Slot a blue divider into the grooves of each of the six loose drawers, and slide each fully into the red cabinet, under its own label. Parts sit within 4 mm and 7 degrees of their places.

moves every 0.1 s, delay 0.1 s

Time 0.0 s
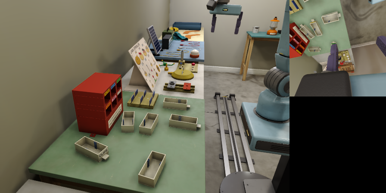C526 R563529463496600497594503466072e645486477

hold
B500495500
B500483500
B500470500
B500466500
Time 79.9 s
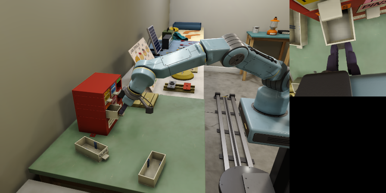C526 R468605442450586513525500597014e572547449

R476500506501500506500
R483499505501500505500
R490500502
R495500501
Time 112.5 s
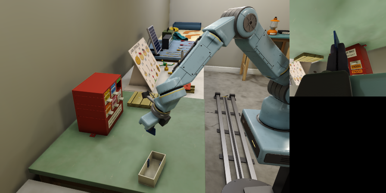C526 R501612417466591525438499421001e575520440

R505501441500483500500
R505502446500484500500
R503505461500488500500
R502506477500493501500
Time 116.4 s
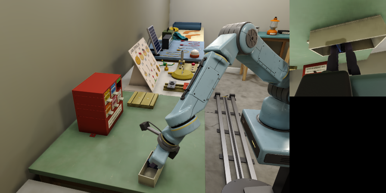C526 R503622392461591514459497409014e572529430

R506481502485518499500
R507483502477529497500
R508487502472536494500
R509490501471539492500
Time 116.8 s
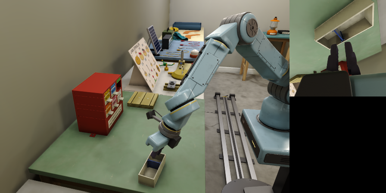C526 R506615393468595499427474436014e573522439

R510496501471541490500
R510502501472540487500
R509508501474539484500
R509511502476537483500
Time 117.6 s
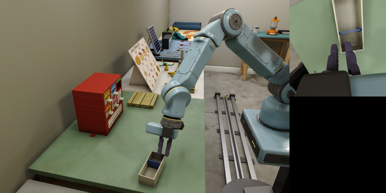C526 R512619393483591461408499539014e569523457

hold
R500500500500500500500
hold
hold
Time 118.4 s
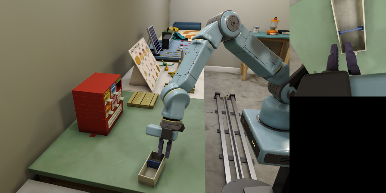C526 R512622394484591461408500539014e568525457

R499511500
R499509500500500500486
R499505500
R499503501
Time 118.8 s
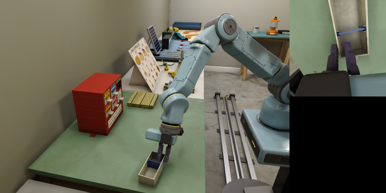C526 R512626394484591461408500539004e566528457

hold
hold
hold
hold
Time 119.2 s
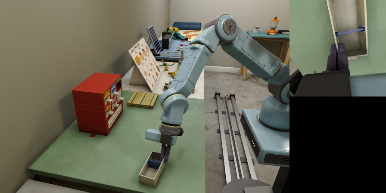C526 R512626394484590461408500539002e566528457

R500499500
R500494501
R499484502500501500500
R498475505500503500500
R496471516499510500500
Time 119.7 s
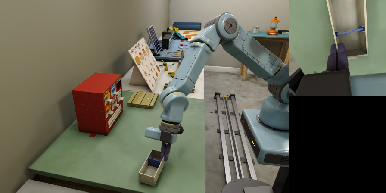C526 R511621395483591461408500540002e569524458

R492471529499518501500
R488474544499526501500
R486478552498532501500
R485481556498535501500
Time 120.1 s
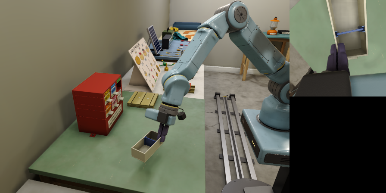C526 R507609410471590467425500566002e579513461

R484481558499536502500
R484480557500535502500
R484480558500535502500
R483480559500536502500
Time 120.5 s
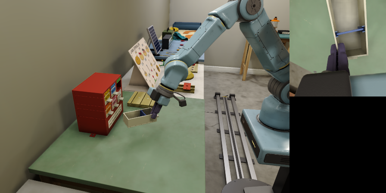C526 R501600435455588485471501596002e588506457

R484481557500536502500
R483483551500532502500
R484486543501527501500
R485492530501518501500
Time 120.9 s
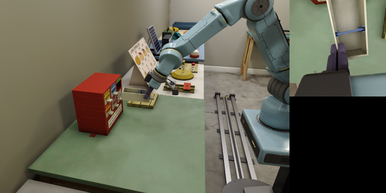C526 R494592459451587509520502598002e588506450

R488496515501509501500
R492499507
R496501502
R499501500
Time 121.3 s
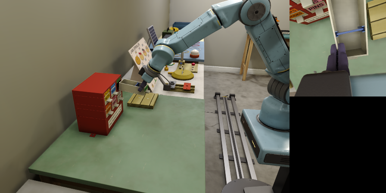C526 R490591465452586516533501594002e586508449

hold
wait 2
R499501499
R497502499500501500500
R496503499
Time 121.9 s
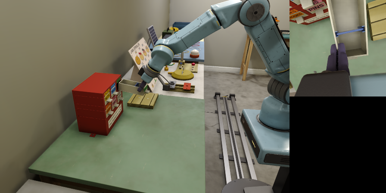C526 R489591465452586516533501594002e585509449

R495503499
R496502499
R496503498
R496502498
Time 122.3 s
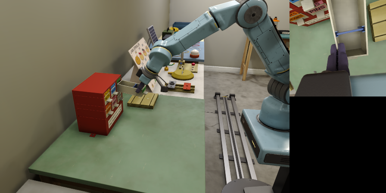C526 R487592465452586516533501594002e583510448

R496501499500499499500
R497500501500498498500
R497499503500498498500
R497498503499498498500
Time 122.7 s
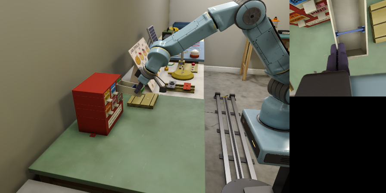C526 R486592465453587516533500595002e582511449

R496498504499497498500
R496498504499497498500
R496499503500498499500
R496499503500498499500
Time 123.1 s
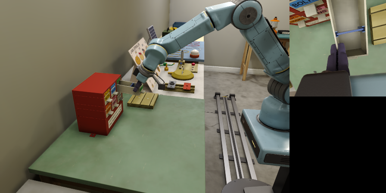C526 R485591466455588513529501596002e581512453

R496499503500498499500
R496499503
R496499502500499499500
R496499501
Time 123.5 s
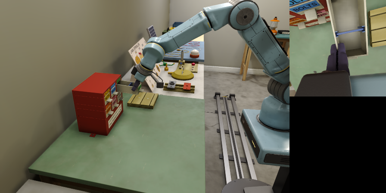C526 R483591468456589512527500596002e579513454

R496500502500499500500
R496500502500499500510
R496500502499499499508
R497500501
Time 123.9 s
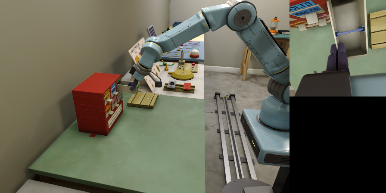C526 R481591468456589511525500597007e578514456

R499500500500500500500
hold
hold
hold
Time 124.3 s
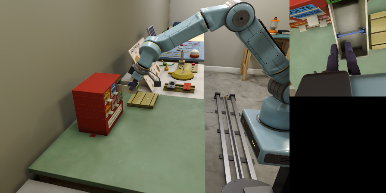C526 R481591468456589511525501597014e578514456

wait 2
R500496500
R501492499
R505488499
R511487500
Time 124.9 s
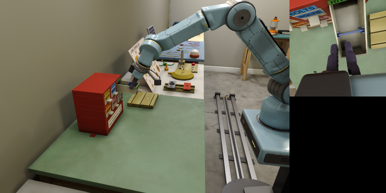C526 R481588468456589511525501597014e579513456

R519492502500500499500
R524499503499500498500
R519506505
R510511506500500499500
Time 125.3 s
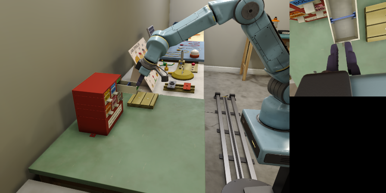C526 R490587469458590510525501597014e586507457

R498512505
R488509505500500501500
R479504507501500503500
R469501509502500505500
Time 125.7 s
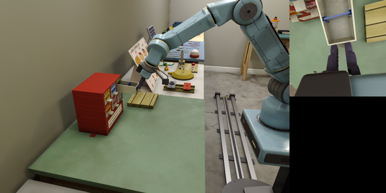C526 R486590472456589511525501597014e582510458

R466501509502500507500
R468498508502500508500
R471499507501500507500
R476500506501500506500
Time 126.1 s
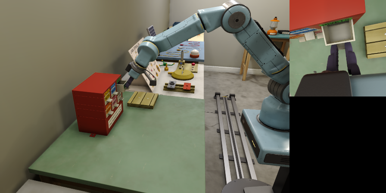C526 R472590475448584513525501597014e574517459

R484499504501500505500
R490499502
R495500501
hold
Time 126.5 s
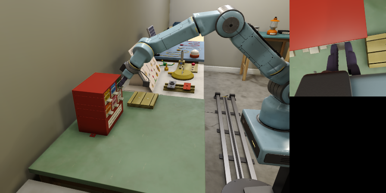C526 R467590477444582514525501597014e572520460

hold
R500500500
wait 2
R504500499
R510499497500500500540
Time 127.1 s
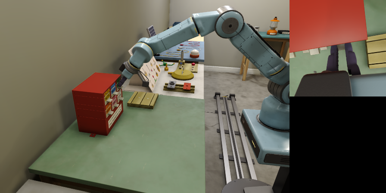C526 R468590477444582514525501597014e572520459

R521494495500500499540
R532490493500500498540
R539482491499500497540
R542475489498500495537
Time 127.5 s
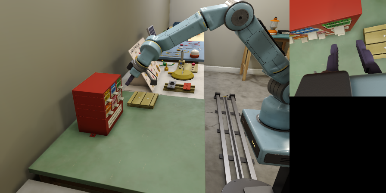C526 R480585473446583513525501597049e582510457

R542472490498500493500
R538473491499500492500
R528479493499500494500
R518486496499500496500
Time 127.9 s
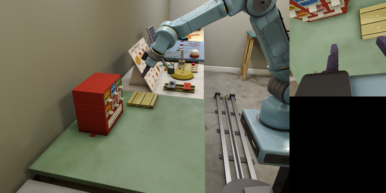C526 R496574469454588511525501597072e596500456

R508494498
hold
R500500500
hold
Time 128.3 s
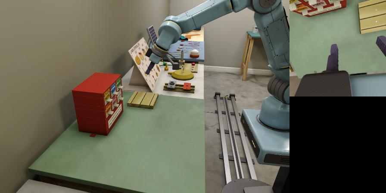C526 R498573469456589511525501597072e597499456

R500500500
hold
hold
hold
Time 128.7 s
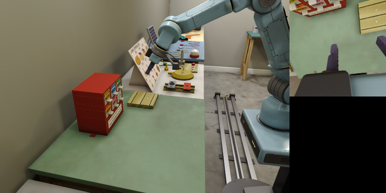C526 R498573469456589511525501597072e597499456

hold
hold
hold
hold
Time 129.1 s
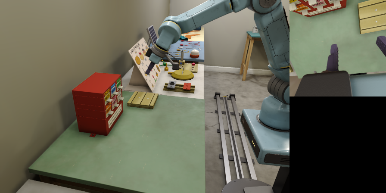C526 R498573469456589511525501597072e597499456

done
